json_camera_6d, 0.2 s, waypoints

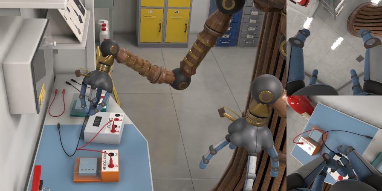R -232 67 1735, -31 95 7, 14 -2 99, 0, tips 0 35 122, 11 0 178, 1 46 179, -10 0 178. L 290 220 1219, -13 83 54, 2 -54 84, 195, tips 0 110 179, 110 0 179, 0 -110 179, -110 0 179. Base. Camera 1127, 3 -85 -52
{"right": {"position": [-0.232, 0.067, 1.735], "rotation": [-0.940, -0.319, 0.122, 0.137, -0.025, 0.990], "gripper": 0.000, "thumb": [0.000, 0.035, 0.122], "index": [0.011, 0.000, 0.178], "middle": [0.001, 0.046, 0.179], "ring": [-0.010, 0.000, 0.178]}, "left": {"position": [0.290, 0.220, 1.219], "rotation": [-0.991, -0.121, -0.054, 0.020, -0.538, 0.842], "gripper": 0.195, "thumb": [0.000, 0.110, 0.179], "index": [0.110, 0.000, 0.179], "middle": [0.000, -0.110, 0.179], "ring": [-0.110, 0.000, 0.179]}, "base": [0.000, 0.000, 0.000]}

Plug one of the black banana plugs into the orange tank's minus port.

{"right": {"position": [-0.151, 0.097, 1.683], "rotation": [-0.951, -0.229, 0.207, 0.128, 0.317, 0.940], "gripper": 0.000, "thumb": [0.000, 0.034, 0.122], "index": [-0.002, 0.000, 0.171], "middle": [0.001, 0.047, 0.178], "ring": [0.002, 0.000, 0.171]}, "left": {"position": [0.290, 0.220, 1.219], "rotation": [-0.991, -0.122, -0.055, 0.019, -0.537, 0.843], "gripper": 0.195, "thumb": [0.000, 0.110, 0.179], "index": [0.110, 0.000, 0.179], "middle": [0.000, -0.110, 0.179], "ring": [-0.110, 0.000, 0.179]}, "base": [0.000, 0.000, 0.000]}
